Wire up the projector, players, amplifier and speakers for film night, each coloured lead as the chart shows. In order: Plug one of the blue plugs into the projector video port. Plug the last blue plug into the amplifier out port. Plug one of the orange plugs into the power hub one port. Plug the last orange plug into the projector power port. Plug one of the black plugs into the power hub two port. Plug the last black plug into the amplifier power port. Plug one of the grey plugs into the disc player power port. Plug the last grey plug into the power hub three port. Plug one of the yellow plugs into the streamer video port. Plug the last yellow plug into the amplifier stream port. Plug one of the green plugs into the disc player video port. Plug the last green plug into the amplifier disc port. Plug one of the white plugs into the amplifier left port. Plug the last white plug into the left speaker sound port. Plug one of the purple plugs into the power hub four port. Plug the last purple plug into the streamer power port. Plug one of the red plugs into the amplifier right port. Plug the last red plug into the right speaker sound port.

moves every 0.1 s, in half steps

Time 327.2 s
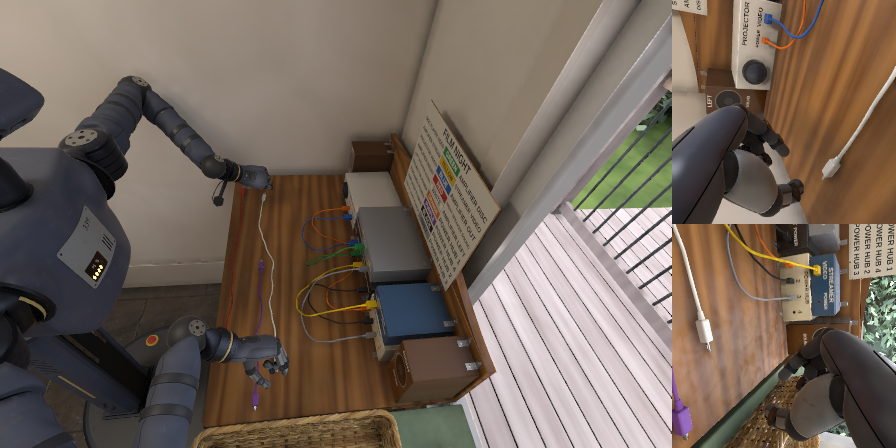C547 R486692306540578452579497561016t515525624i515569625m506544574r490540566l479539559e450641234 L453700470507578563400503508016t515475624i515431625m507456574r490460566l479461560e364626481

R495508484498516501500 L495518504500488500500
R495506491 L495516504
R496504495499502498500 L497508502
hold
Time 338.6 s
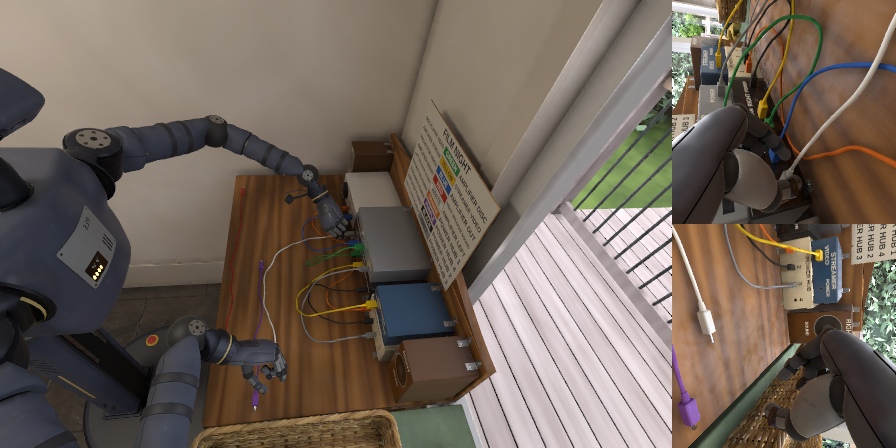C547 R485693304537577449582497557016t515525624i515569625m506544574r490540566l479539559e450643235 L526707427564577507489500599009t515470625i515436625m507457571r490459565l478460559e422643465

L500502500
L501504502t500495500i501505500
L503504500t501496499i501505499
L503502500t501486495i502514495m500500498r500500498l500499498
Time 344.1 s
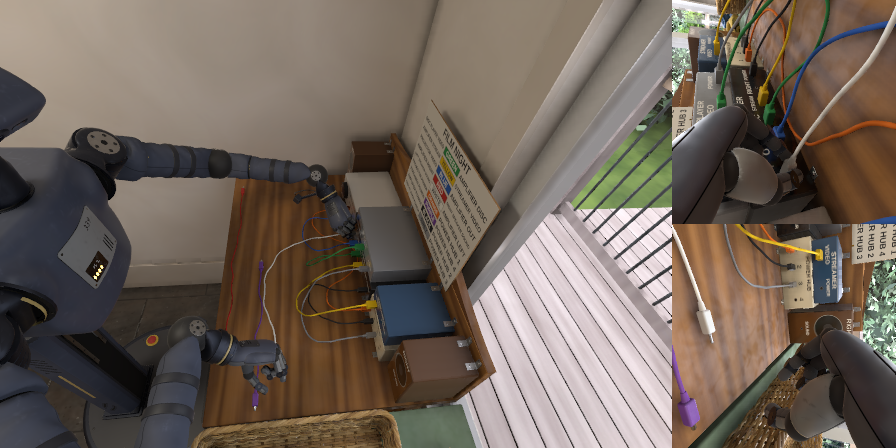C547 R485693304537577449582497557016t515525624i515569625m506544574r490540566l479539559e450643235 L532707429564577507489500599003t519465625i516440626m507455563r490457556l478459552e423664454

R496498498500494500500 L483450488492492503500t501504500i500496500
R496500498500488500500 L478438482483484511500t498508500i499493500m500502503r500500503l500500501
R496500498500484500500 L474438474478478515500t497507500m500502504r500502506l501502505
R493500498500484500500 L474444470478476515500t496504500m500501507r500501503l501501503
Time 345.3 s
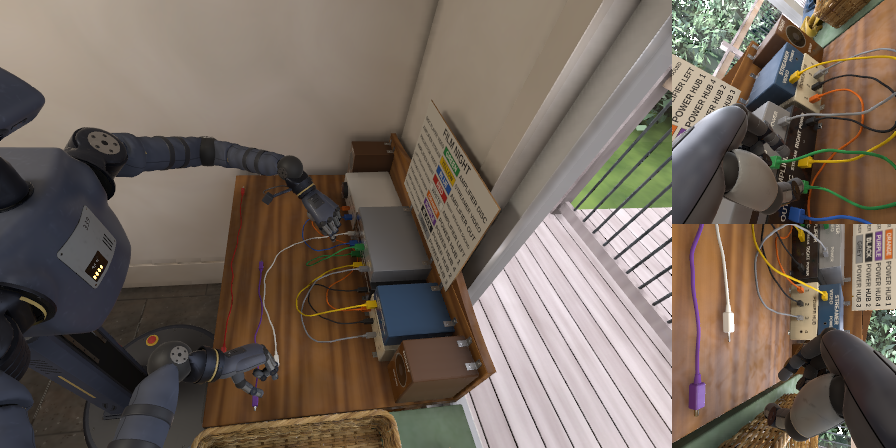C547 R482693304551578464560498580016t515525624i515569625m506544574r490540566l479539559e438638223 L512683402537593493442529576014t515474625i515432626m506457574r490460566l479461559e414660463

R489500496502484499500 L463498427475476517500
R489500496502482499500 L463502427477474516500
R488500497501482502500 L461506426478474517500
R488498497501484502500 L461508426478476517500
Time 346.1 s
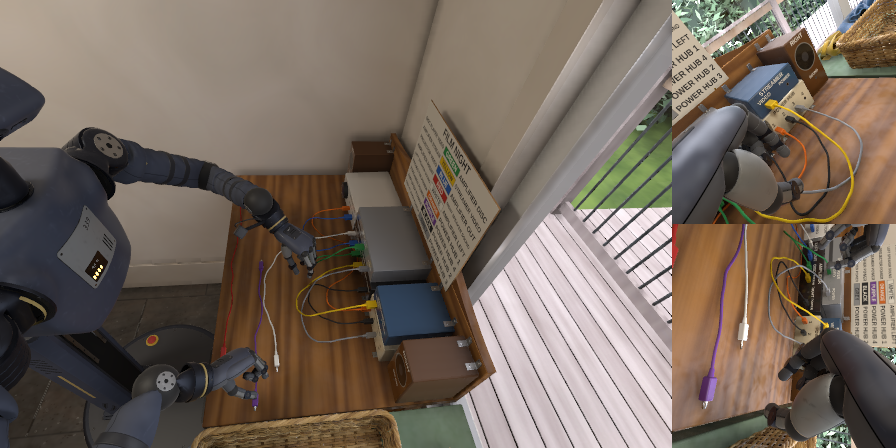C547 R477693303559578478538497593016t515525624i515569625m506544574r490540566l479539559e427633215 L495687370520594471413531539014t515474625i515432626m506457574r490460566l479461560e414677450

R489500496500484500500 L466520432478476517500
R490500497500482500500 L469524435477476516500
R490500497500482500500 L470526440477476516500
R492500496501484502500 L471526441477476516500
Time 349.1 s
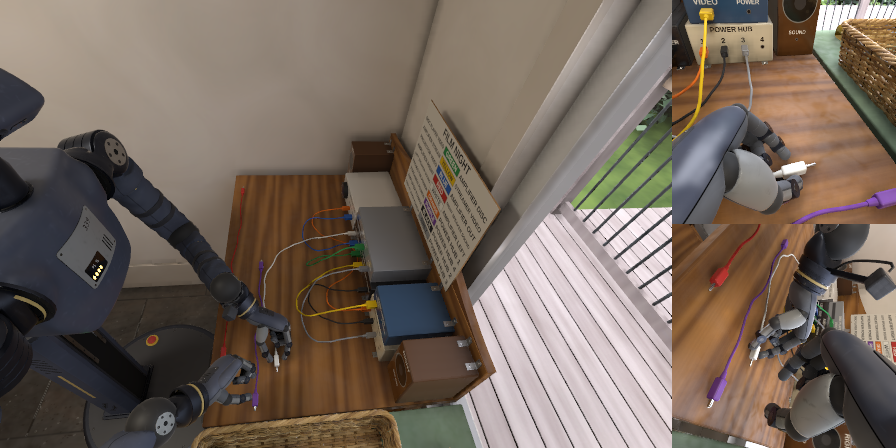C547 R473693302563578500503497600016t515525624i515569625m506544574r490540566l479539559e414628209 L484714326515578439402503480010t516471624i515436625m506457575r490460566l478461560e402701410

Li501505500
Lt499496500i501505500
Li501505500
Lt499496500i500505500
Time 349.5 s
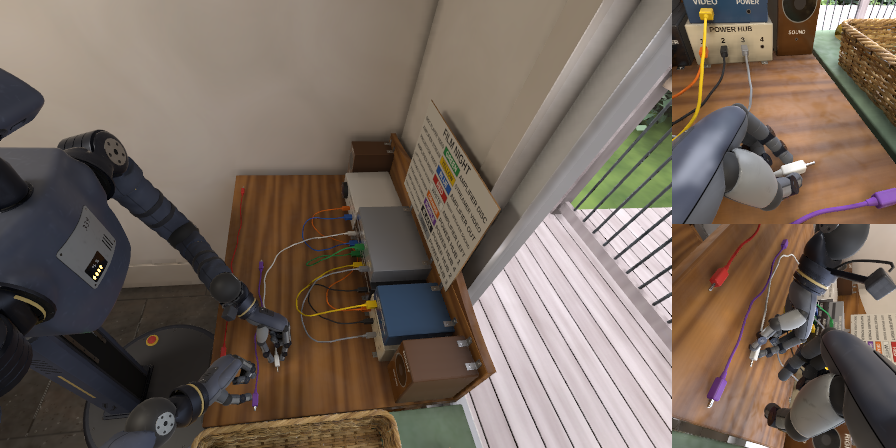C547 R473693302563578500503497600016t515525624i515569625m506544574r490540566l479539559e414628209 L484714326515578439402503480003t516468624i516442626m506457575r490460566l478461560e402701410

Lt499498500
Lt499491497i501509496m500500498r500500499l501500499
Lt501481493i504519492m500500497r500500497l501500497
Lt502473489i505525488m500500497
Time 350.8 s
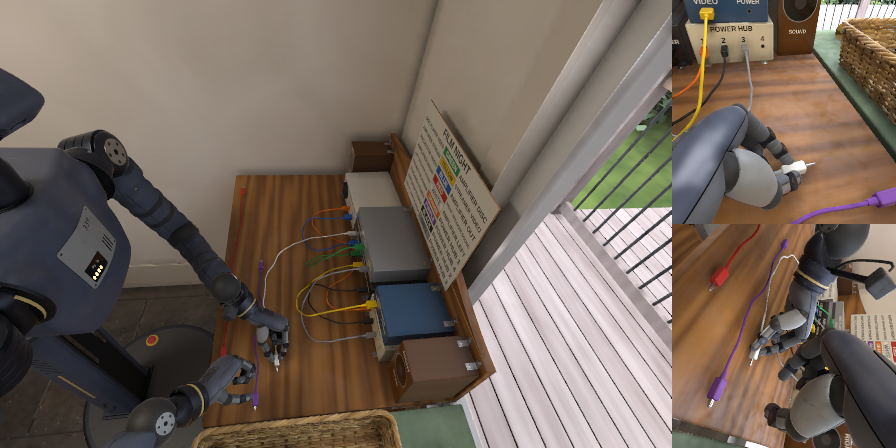C547 R473693302563578500503497600016t515525624i515569625m506544574r490540566l479539559e414628209 L484714326514578439402502480000t516466624i516445625m506456564r490459557l479460552e402701410

L499468506500498500500t501477491i504521490m500499498r499499499l500499499
R500500500 L502440519499488498500t501485495i503514494m500499498r500499499l500499499
R503500500 L501420537500478500500t501488496i502511496m500499499r500499499e519492505
R506500501 L503420559500472500500t501487496i501513495r500499499l500499499e531484526
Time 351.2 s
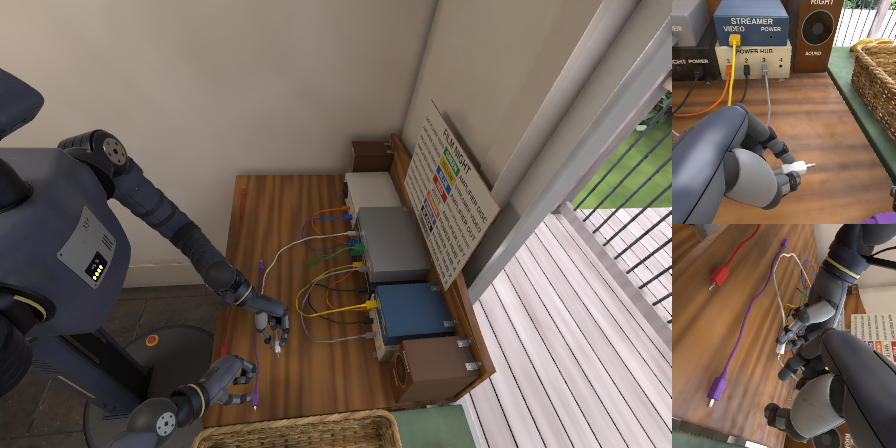C547 R473693302563578500503497600016t515525624i515569625m506544574r490540566l479539559e414628209 L484700332521578441405503469001t516466624i517444625m506455563r490458556l478459551e404700410

L505430577500470500500t502485495i502516494l500499500e536476548
R507500502 L507442592498470501500t502482493i503518492e523480551
R507500502 L506452597498472501500t503479492i504521491e499494534
R507500499 L507464602500474500500t503477491i505523489e483500526
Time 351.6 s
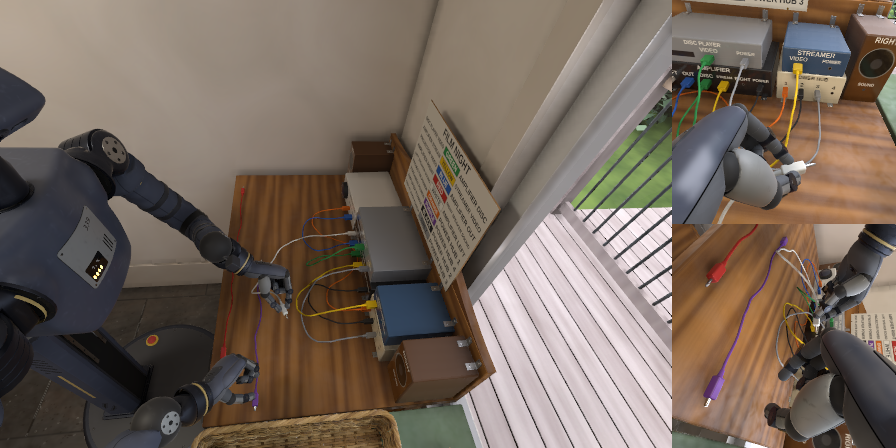C547 R474693302563578500503497600016t515525624i515569625m506544574r490540566l479539559e415628209 L486689351533577446414502450001t516466624i516445625m507455563r490457556l478458551e408697419

R507498499 L508472603500474500500t503474490i505525488e483496534
R507498502 L509478605500476500500e484492544
R507500502 L511482607501478502500t502478491i504522490r500499500e483490546
R507500502500506500500 L512486608500478500500t502486495i503515494e480488549
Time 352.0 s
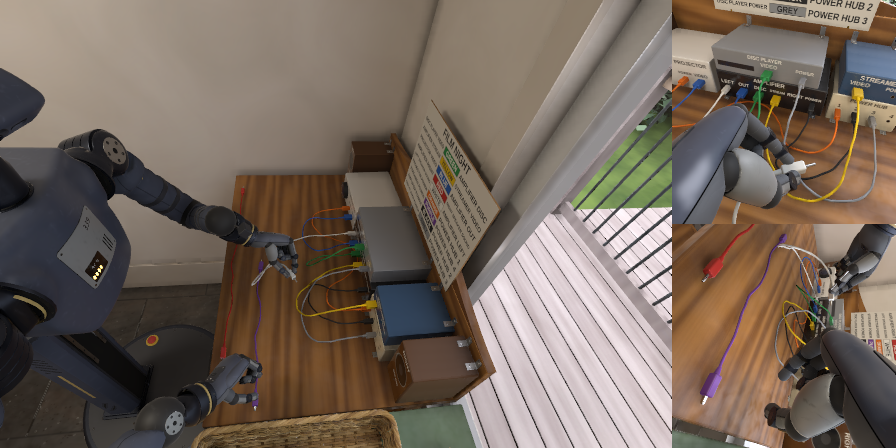C547 R476693302563578500504497600016t515525624i515569625m506544574r490540566l479539559e416628210 L489684375542577452424502436001t516465624i517444625m507455563r490457556l478458551e404695427

R507500502500512500500 L511490607500478500500t502489497i502512496e476486550
R507500502500516500500 L511494607500478500500e475486548
R508500504500518500500 L511496607500480500500
R508500504500520500500 L511500607501480502500t501488496
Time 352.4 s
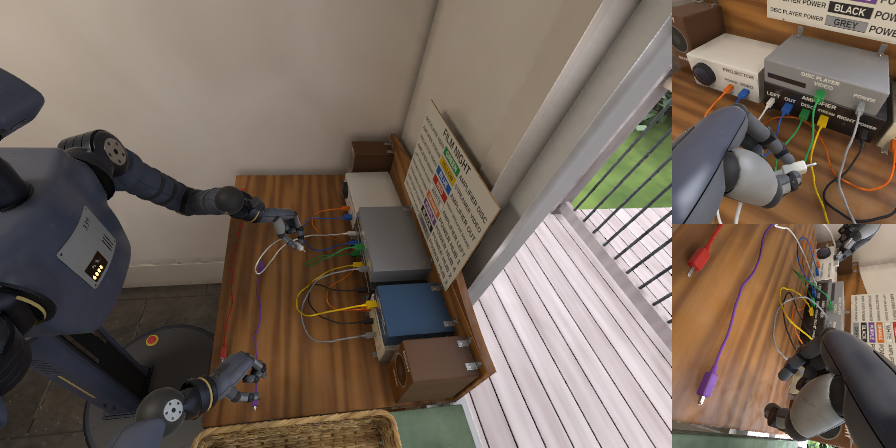C547 R478693303562578492516497599016t515525624i515569625m506544574r490540566l479539559e419629211 L491683398549577459434501424001t516466624i517444626m507455563r490457556l478458551e398692438

R508500504500520500500e526502510 L512500608500480500500
R507500502500520500500e524506511 L512502608500480500500
R508498504500520500500 L512506608500480500500
R507500502500518500500 L513506607500480500500e478482533
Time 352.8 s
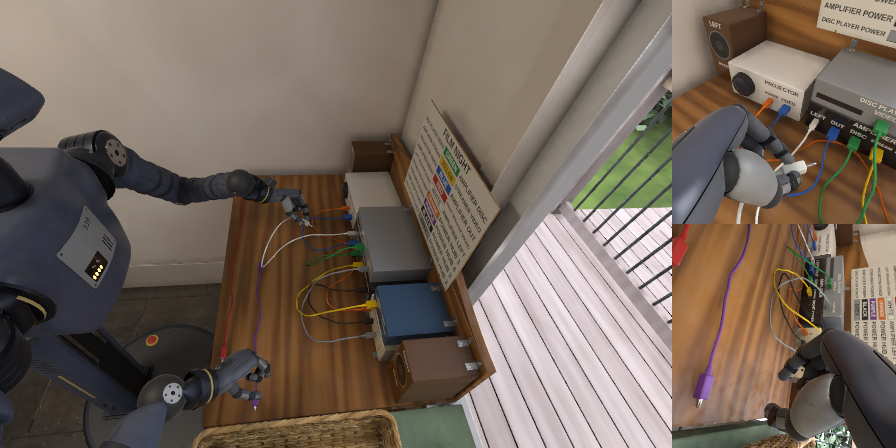C547 R479693303560578483530497595016t515525624i515569625m506544574r490540566l479539559e425631213 L494684421554577466446501416001t516466624i517444626m507455563r490457556l478458551e392689446

R508500504500518500500 L513508607500480500500e479482532
R508500504500520500500 L515510606500480500500e484484525
R507500502500520500500 L515514606500480500500e488486520
R508500501499520498500 L515514606501478502500e491486517
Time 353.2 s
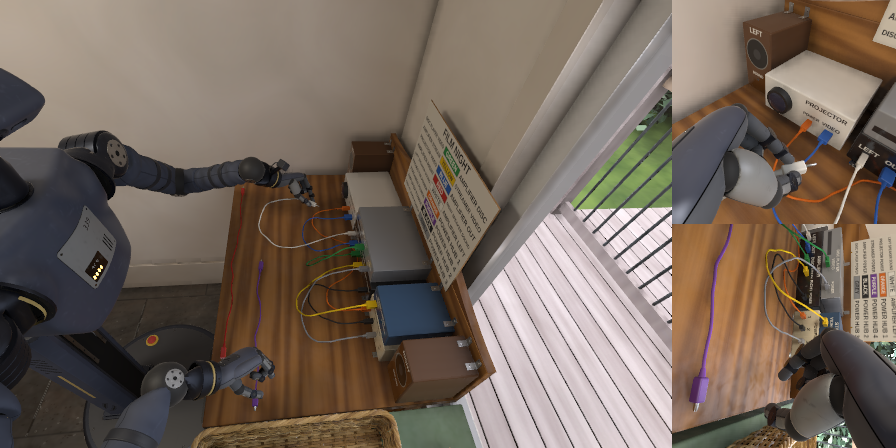C547 R481693303557578475544497590016t515525624i515569625m506544574r490540566l479539559e430634216 L498686445558577474459500409001t516466624i517444626m507455563r490457556l478458551e389685452

R508500504497520500500 L514514604501478502500e497488512
R508500504498520501500 L517516604502478499500t502486495i502515494e502490512
R510502503500522500500 L517520604500478500500t502487496i502513495
R508500501500524500500 L518522603500476500500t502484495i503516493
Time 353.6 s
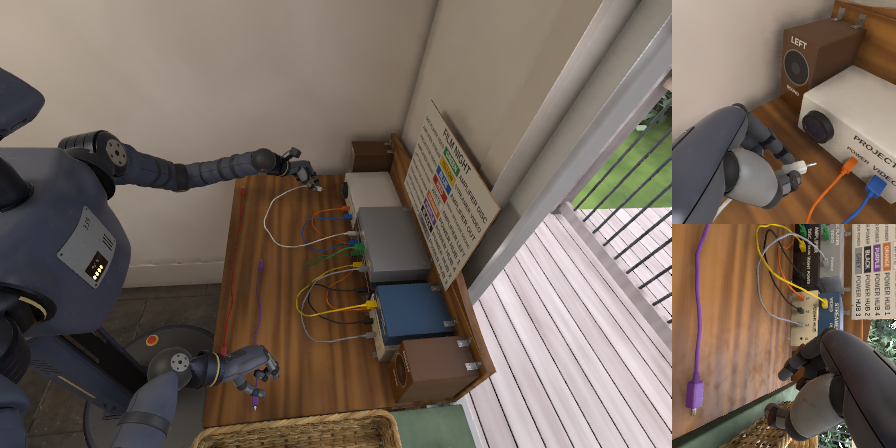C547 R483693303552578466557497582016t515525624i515569625m506544574r490540566l479539559e436637221 L501690468561577484474500403001t517466624i517444626m507455563r490457556l478458551e389683455

R508500504500524500500 L520524602500476500500t502482494i503518492
R508500504500524500500 L521528601500474500500t502479492i502521490
R510500503499526498500 L524530598500470500500t503477491i502523489e539492497
R510500503499530498500e541514542 L528536593500468500500t503474489i502525487e549490491
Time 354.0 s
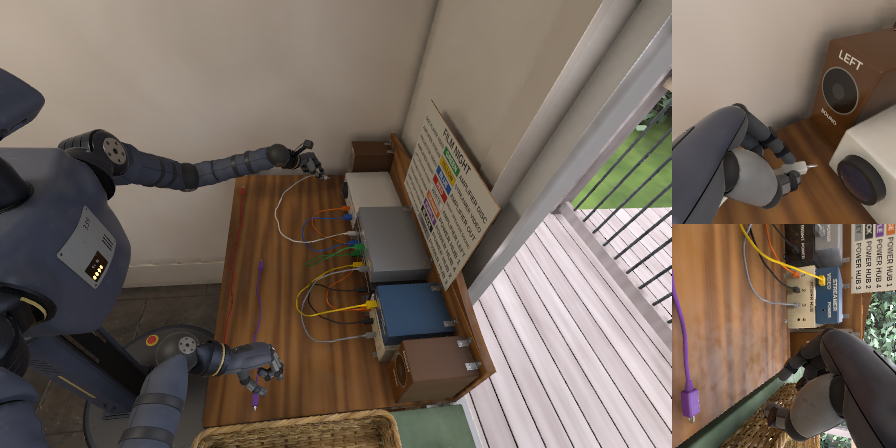C547 R484693304545578456572497569016t515525624i515569625m506544574r490540566l479539559e443640227 L506696490563577496494499400001t516466624i517445625m507455563r490457556l478458551e396681454

R508500504498532501500 L532540585501468502500t504474489e559490484
R507500502498526501500 L534544565501474502500i505524488
R504500502500516500500 L535542544502482499500
R500500500500508500500 L533524522502490499500
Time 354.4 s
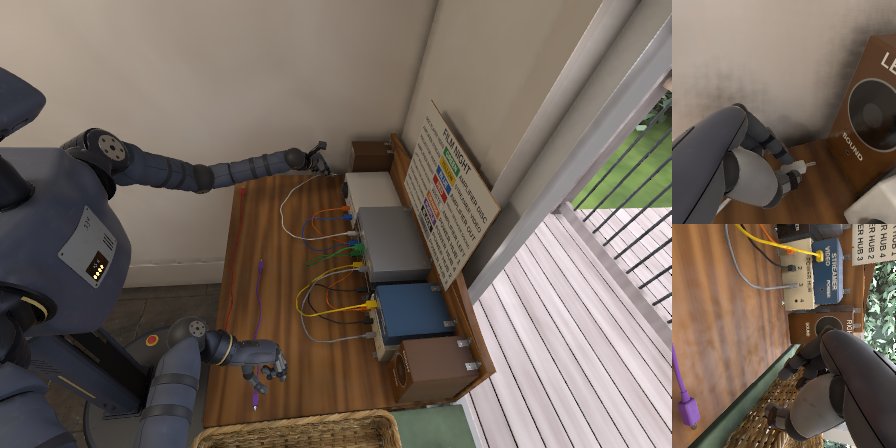C547 R485693304537578449582498557016t515525624i515569625m506544574r490540566l479539559e449643234 L513706503563578506511499401000t517465624i516445625m507455563r490457556l478458551e408679451

L528506506
L517498499
Lt502482493i503518492
Lt501489497i502511496
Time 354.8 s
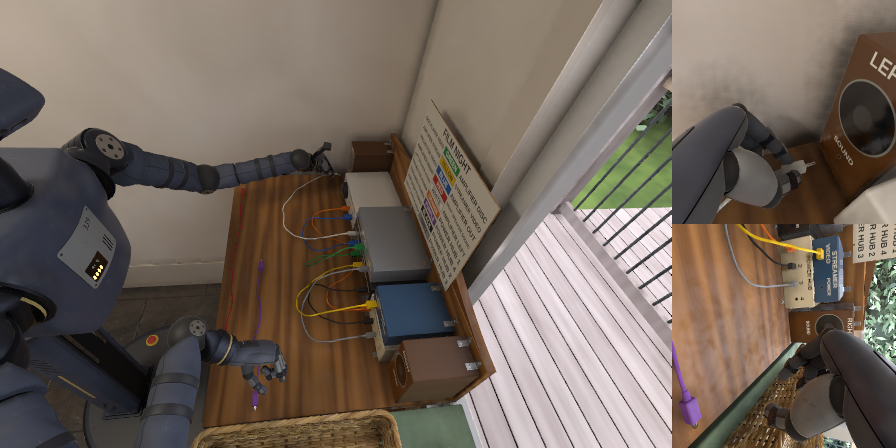C547 R485693304537578449583498556016t515525624i515569625m506544574r490540566l479539559e450643235 L516705504563578507512500401001t517465624i516444625m507455563r490457556l478458551e413678449

hold
hold
L508500501
L517500502
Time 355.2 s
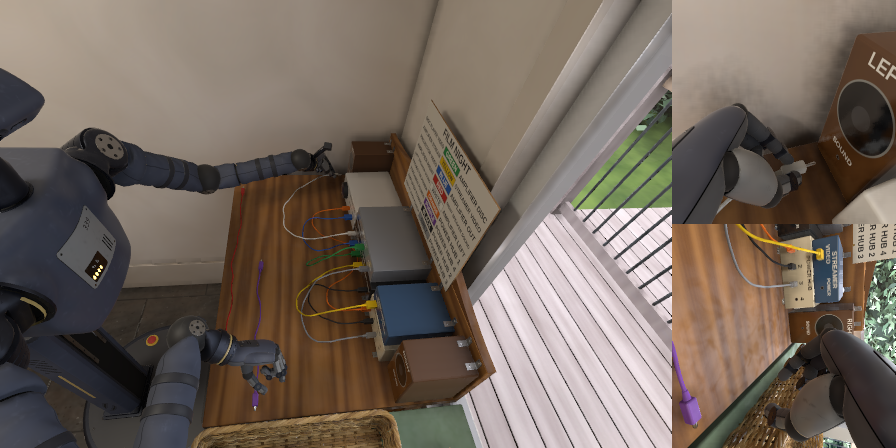C547 R485693304537578449583498556016t515525624i515569625m506544574r490540566l479539559e450643235 L517706504563578507512500401001t517466624i516444625m507455563r490457556l478458551e413677449

L522500503
L522502503
L522500503
L520500502
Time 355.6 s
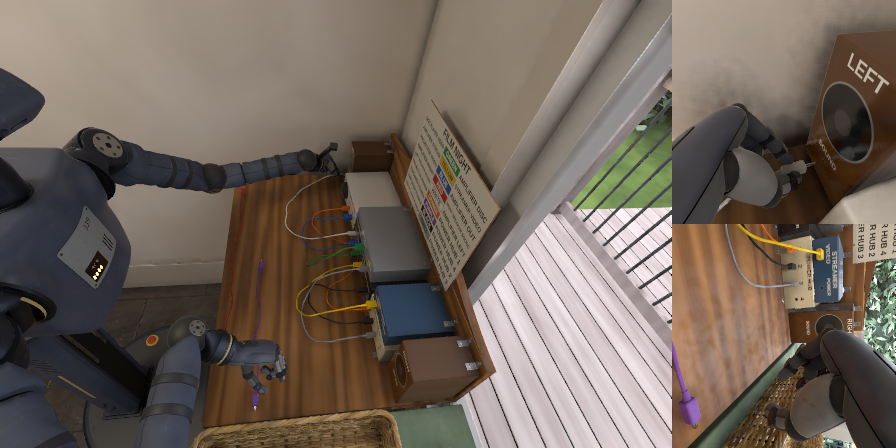C547 R485693304537578449583498556016t515525624i515569625m506544574r490540566l479539559e450643235 L522706504563578507511500401001t517466624i516444625m507455563r490457556l478458551e418675448

L513498500
hold
L500500500
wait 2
L501500502
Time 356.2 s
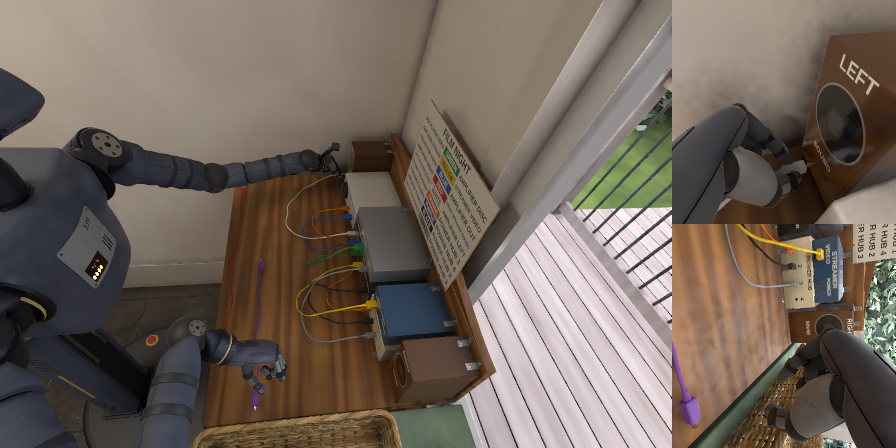C547 R485693304537578449583498556016t515525624i515569625m506544574r490540566l479539559e450643235 L523706504563578507512500401001t517466624i516444625m507455563r490457556l478458551e420674447

L503502500
L503500500
L504500502
L507500502
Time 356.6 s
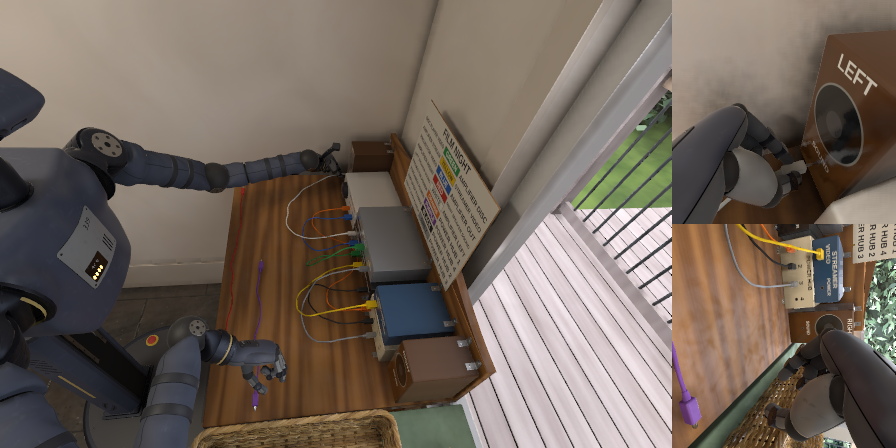C547 R485693304537578449583498556016t515525624i515569625m506544574r490540566l479539559e450643235 L524706505563578507512500401001t517466624i516444625m507455563r490457556l478458551e421673447

L508500501
hold
L503500500
Lt502485495i502514495
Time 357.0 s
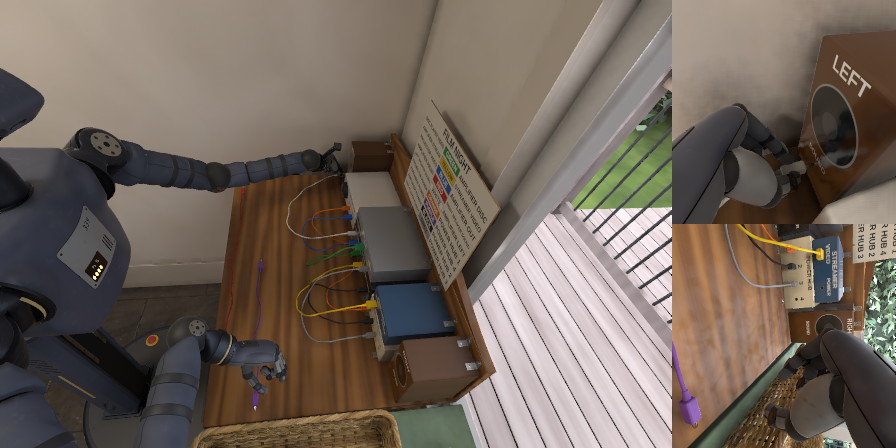C547 R485693304537578449583498556016t515525624i515569625m506544574r490540566l479539559e450643235 L525706505563578507511500401001t516466624i516444625m507455563r490457556l478458551e422672447

Lt503487495i502513495
Lt503483494i503517493
L504500499t504481493i504520492
L506500501t503478491i504522490
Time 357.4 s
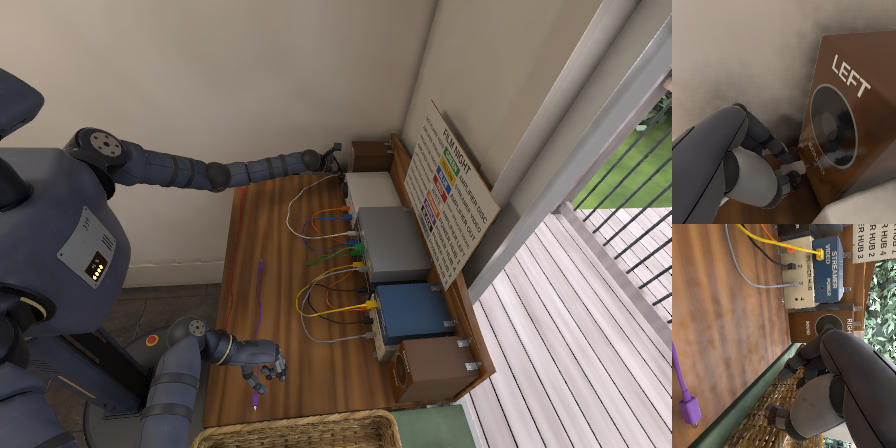C547 R485693304537578449583498556016t515525624i515569625m506544574r490540566l479539559e450643235 L525706505563578507512500401001t516465624i516444625m507455563r490457556l478458551e423672447

L506500501t504476490i505524488
Lt504475489i505525487
hold
Li505525488
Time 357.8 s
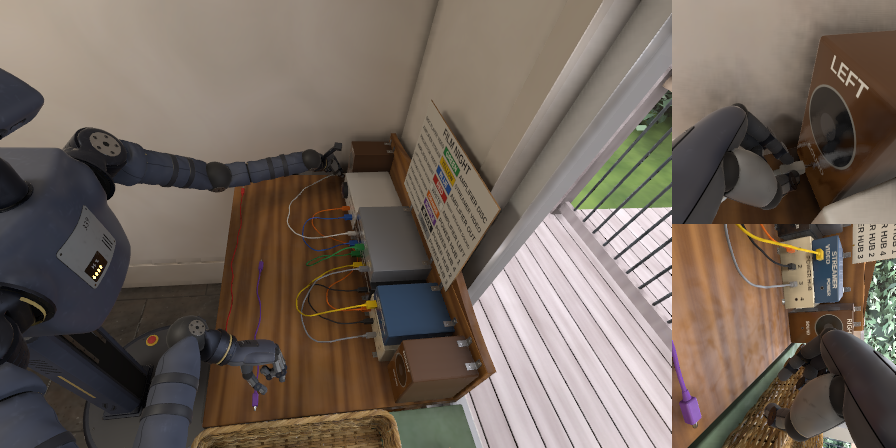C547 R485693304537578449583498556016t515525624i515569625m506544574r490540566l479539559e450643235 L525706505562578507512500401000t516465624i516444625m507455563r490457556l478458551e423672446

hold
L505500496
L506500495
L509500495
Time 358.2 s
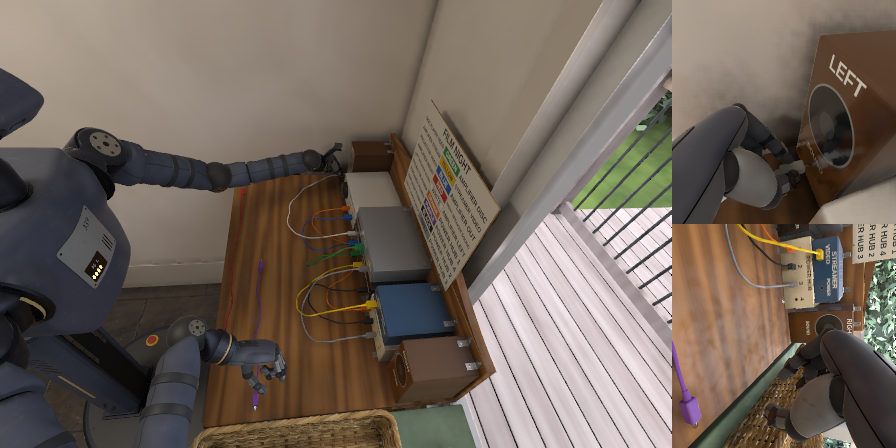C547 R485693304537578449583498556016t515525624i515569625m506544574r490540566l479539559e450643235 L525706505562578507512500401000t516464623i516444625m507455563r490457556l478458551e423672446

L513498497
hold
hold
hold
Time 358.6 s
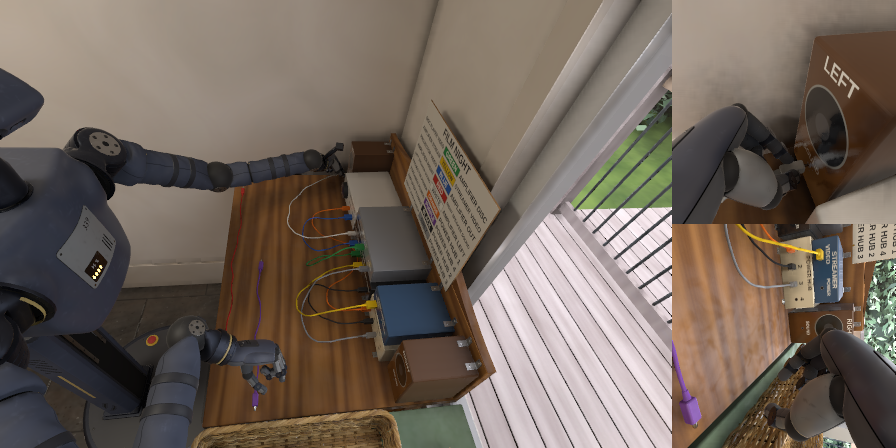C547 R485693304537578449583498556016t515525624i515569625m506544574r490540566l479539559e450643235 L526706505562578507512500401000t516464623i516444625m507455563r490457556l478458551e424671446

L510500497t504472487i506530484
L512502496t505468484i507534480
L516500495t506467484i508535480
L519500495i508535479
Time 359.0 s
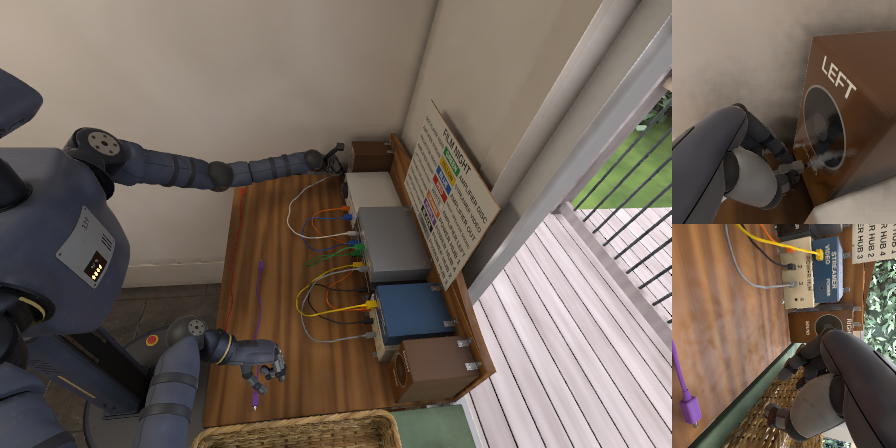C547 R485693304537578449583498556016t515525624i515569625m506544574r490540566l479539559e450643235 L527706505562578508512500401000t515464623i516444625m507455563r490457556l478458551e425671446

L522500495
L523502494
Lt505466483
R504502499 L522502493
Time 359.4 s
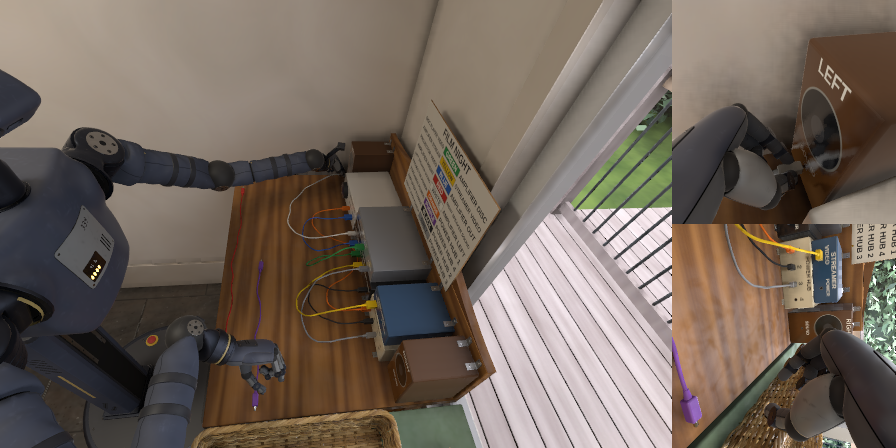C547 R484693304537578449583498556016t515525624i515569625m506544574r490540566l479539559e450643235 L528705505562578508513500401000t513464623i516444625m507455563r490457556l478458551e427669445

hold
L519502492
hold
hold
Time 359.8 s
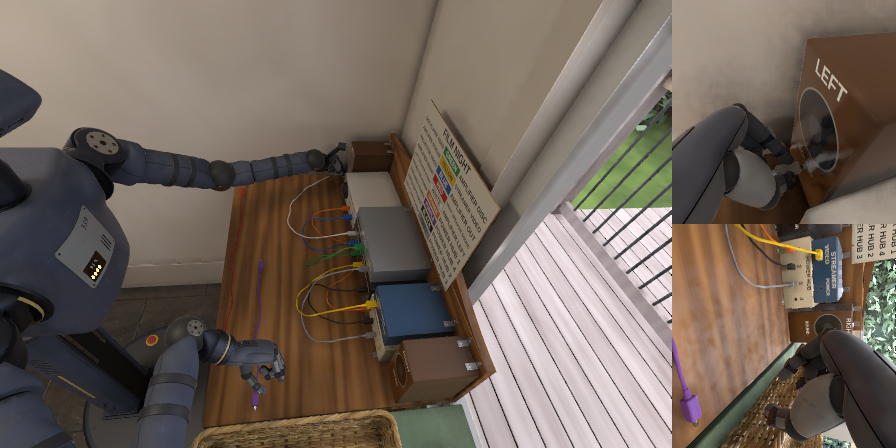C547 R484693304537578449583498556016t515525624i515569625m506544574r490540566l479539559e450643234 L528705505562578508513500401000t511464623i516444625m507455563r490457556l478458551e427669445

R506502501 L511504494t508470486i507532482
L502506496t503486495i503516494
R504502502 L503506498t499500500i500499500
L502504496t500502500i500498500
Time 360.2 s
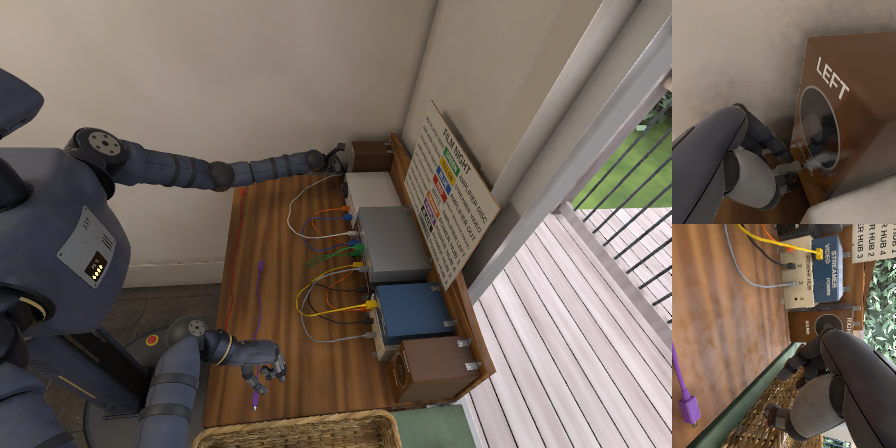C547 R485693304537578449583498556016t515525624i515569625m506544574r490540566l479539559e450643235 L528705505563578508512500401001t511465623i516441626m507455563r490457556l478458551e426670445

L493504495494492499500t500503500i500498500
L480506498489480499500t500504500i499498500
R501500502 L470504498486474498500t501504500i499496499m500500502r500501502l500501501
L468502498489474499500t502503501i499496499m500501507r500502506l501502505
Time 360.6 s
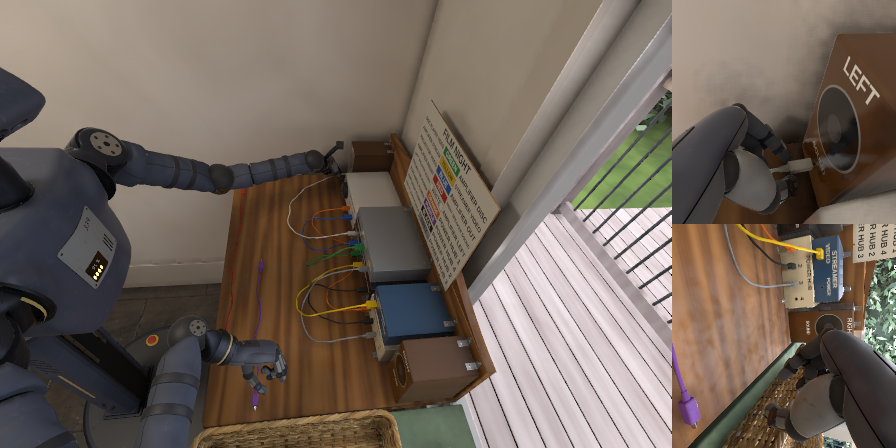C547 R485693304536578449583498556016t515525624i515569625m506544574r490540566l479539559e450643235 L524706504562578510526492404007t512469623i515438625m507455564r490457557l478459552e425672444

L480500498492484499500t503502501m500501505r500501504l500501503
L493500498497494500500i500499500m500503505r500502506l501501506
L500500500t502500500m500501504r500501505
R499500498 L502502499t501500500m500501504r500502503l501501504
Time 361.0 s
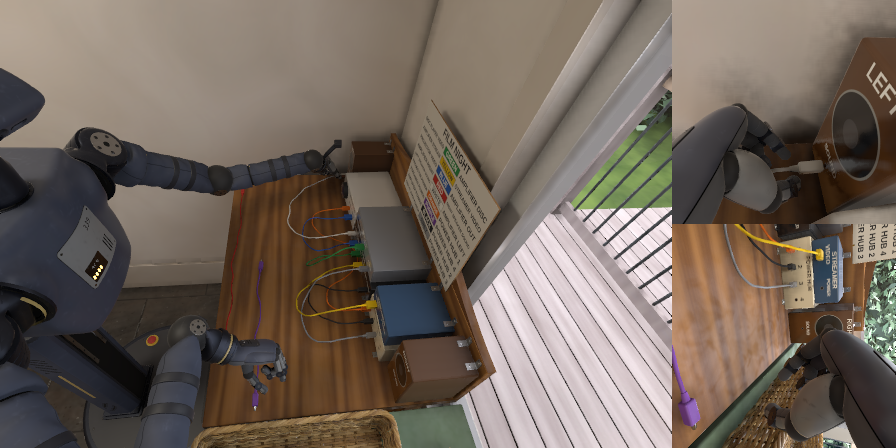C547 R485693304537578449583498556016t515525624i515569625m506544574r490540566l479539559e450643235 L522707504562578512531490405009t514470624i515436625m507458571r490460565l479460558e425673444

Lr500500502
R499500498 Lt500497500i500503500m500499503
L500498500t500496500i500504500
L501496502i500504500
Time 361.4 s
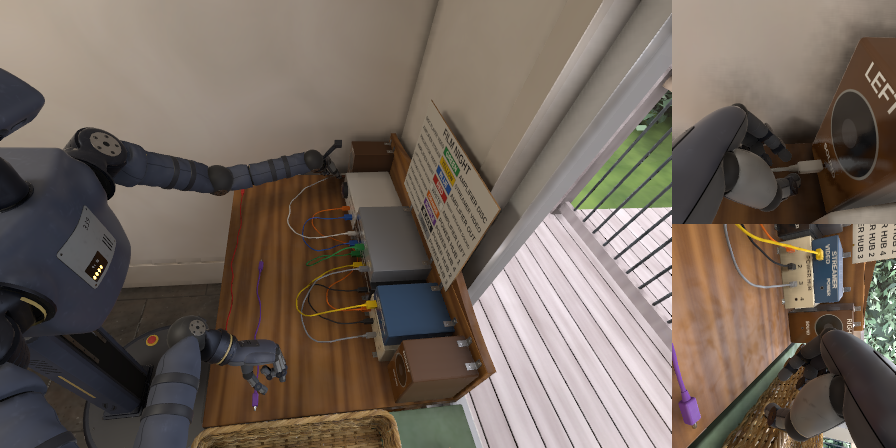C547 R485693304537578449583498556016t515525624i515569625m506544574r490540566l479539559e450643235 L522706504562578512531490405005t515467624i515439625m507457574r490460566l479461559e425673444

L502496503t500497500i500504500
L502498503t500497500i500504500
L503498500t500497500i500505500
L503498500t501496500i501505500
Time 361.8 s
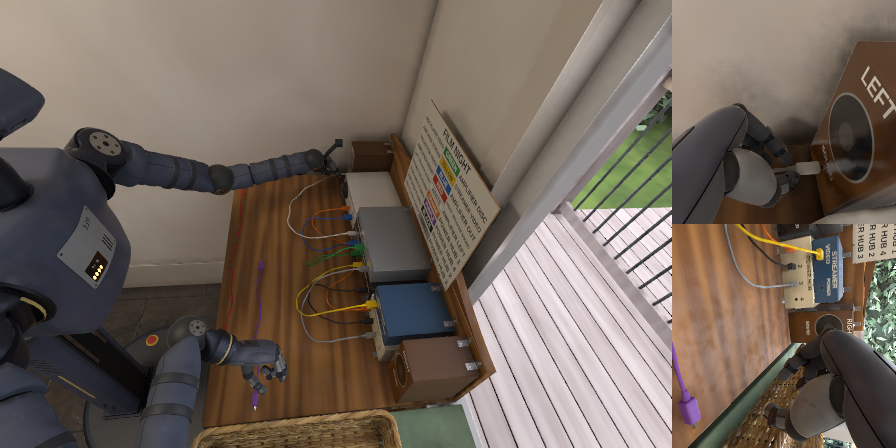C547 R485693304537578449583498556016t515525624i515569625m506544574r490540566l479539559e450643235 L522706504562578512531490405000t514464624i516444626m507457574r490460566l479461559e426672444

L503500500t501496500i501505500
L504502502t501496500i501505500
L507502499t501495500i500500499
L510502500t502494500i500500499
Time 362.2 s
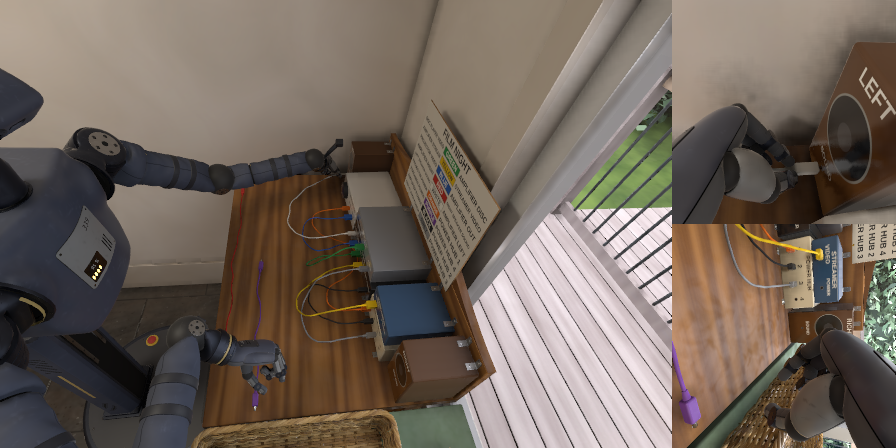C547 R485693304537578449583498556016t515525624i515569625m506544574r490540566l479539559e450643235 L523706504562578512531490405000t513463625i516445626m507457574r490460566l479461559e426671444

L514502499t502496499i500503499
L516502500t503495498i501510498m500500499
Lt505490496i503515496m500500497r500500497l500500498
L513504500t506487496i503517494
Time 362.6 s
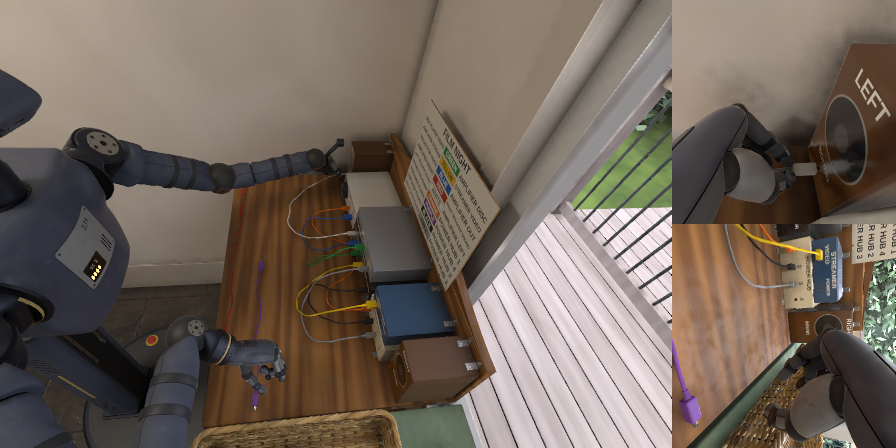C547 R485693304537578449583498556016t515525624i515569625m506544574r490540566l479539559e450643235 L523706505561578512531490405000t511462624i517446626m507457572r490460564l479461558e428670443

Lm500500497r500500497l501500497
L515502496t505492498i501510497m500500497r500500497
R503502500 L516502495499502498500m500500497r500500497l500500498
Lm500500497r500499498l500499498
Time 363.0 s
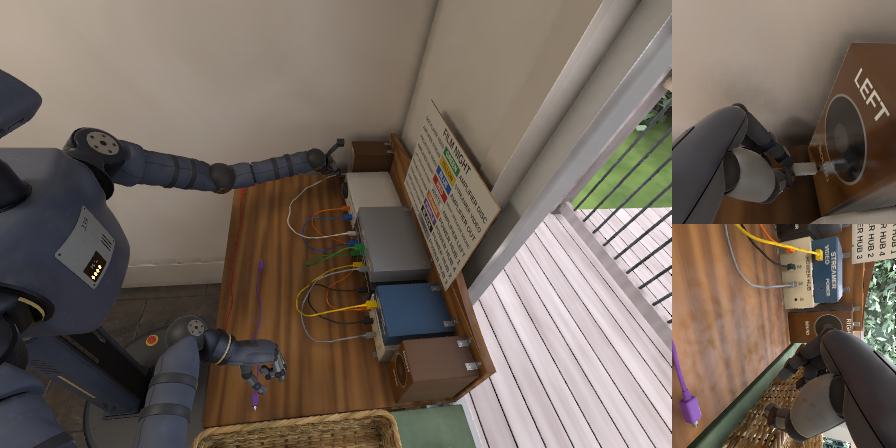C547 R485693304537578449583498556016t515525624i515569625m506544574r490540566l479539559e450643235 L523706504561578512531490405000t511461624i516445626m507457569r490460561l479461555e428670443

L514504499i502512496m500500499r500499500l500499499
L516504498m500500501l500500501
L520504497r499500502
L523504497m500500502
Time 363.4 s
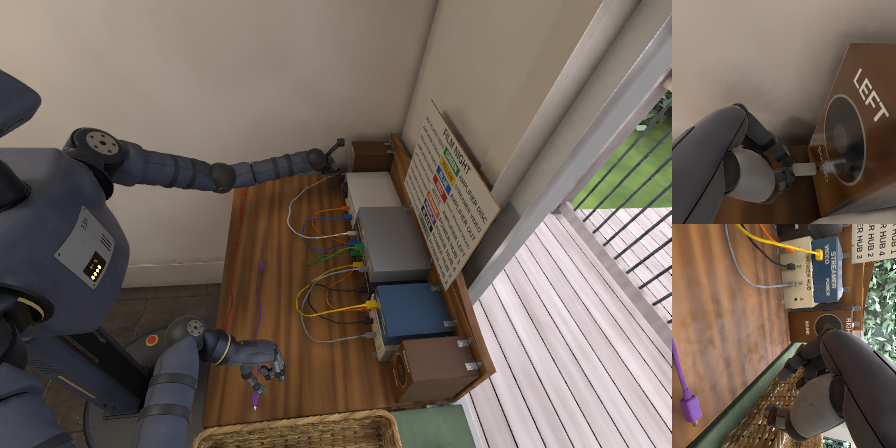C547 R484693304537578449583498556016t515525624i515569625m506544574r490540566l479539559e450643235 L524706505561578512531490405000t509461624i516445627m507457569r490459562l479460556e428670443

L527502496
L530504496t506491498i502514496
L526504497t509490498i502515495
L520504497t512489498i503517494
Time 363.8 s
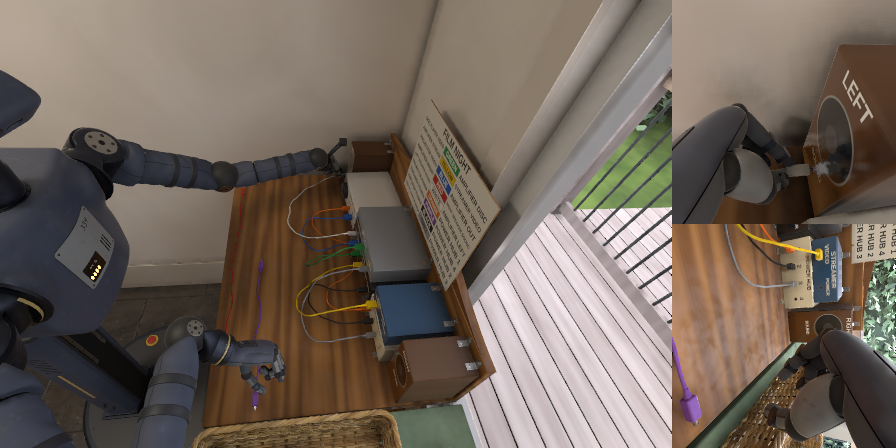C547 R484693304537578449583498556016t515525624i515569625m506544574r490540566l479539559e450643235 L525705505561578512531490405000t503461623i516446626m507457570r490459562l479460556e430668443

hold
Lt513486497i503517494m500500499r500500499
Lt513484496i503517494l500500499
L522506495t513482495i503518493
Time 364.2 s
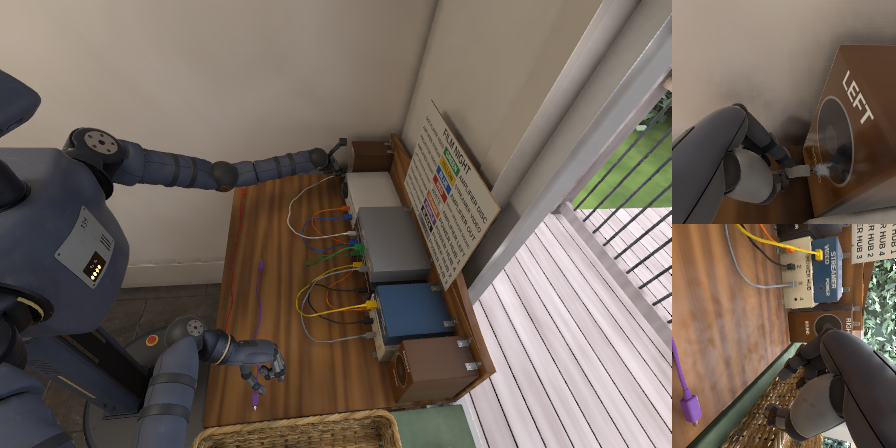C547 R484693304537578449583498556016t515525624i515569625m506544574r490540566l479539559e450643235 L525705505561578512531490405000t503461623i517447626m507457569r490459561l478460556e430668443

L526508497i503520492m500500499r500499499
L529506498t514481494i502521491l501499499
L530506496
Lt516480494i503523490m500499499r500500499
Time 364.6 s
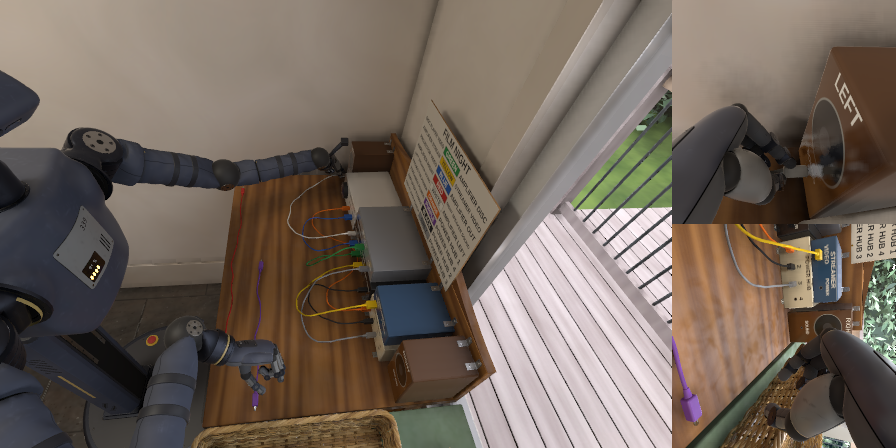C547 R484693304537578449583498556016t515525624i515569625m506544574r490540566l479539559e450643235 L527705505561578512531490406000t499460622i518448626m507457568r490458561l479460555e432666442

Lt516479493i503523489
Lt517478493i503524489m500500499r500500499l500500499
Lt517477492i504525488m500500499
Lt518476492
L525510496t518475491i505527486m500500499r500499499
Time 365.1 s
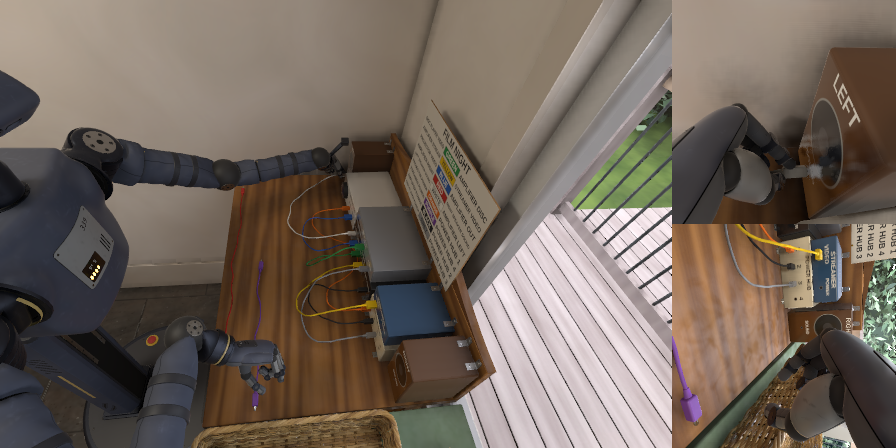C547 R484693304537578449583498556016t515525624i515569625m506544574r490540566l479539559e450643235 L527705505561578512532490406000t499460622i517449626m507456567r490459560l478460554e433665442

L526510494t518474491i505528486m500500499
L526510494t519473490i506528485l500500499
Lt519472489i506529484m500500499r500500499
hold
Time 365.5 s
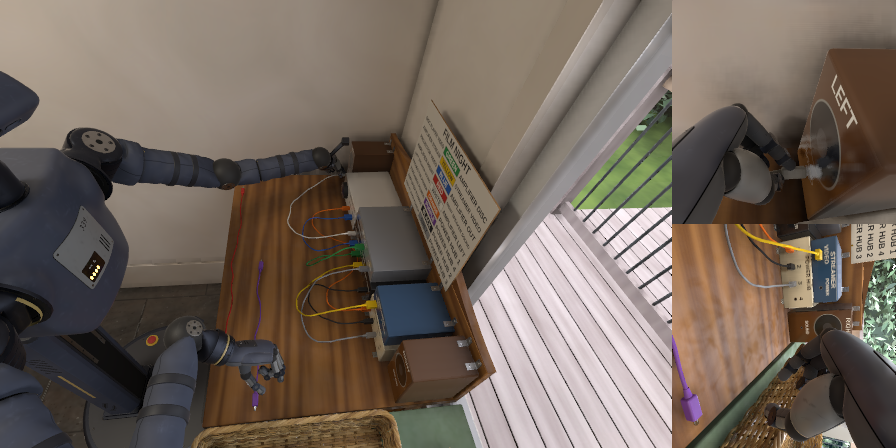C547 R484693304537578449583498556016t515525624i515569625m506544574r490540566l479539559e450643235 L527705505561578512532490406000t498460621i517450625m507456566r490458558l478460553e433665442

Lt520470488i506530483m500500499r500500499
L523512494l500499499
L513516497t519480493i504520490m500500501r500500501l501500501
L504516499t516498500i500499498m499500506r500502503l501502503
L499504498t515512503i498483501m499501508r500502507l500501504
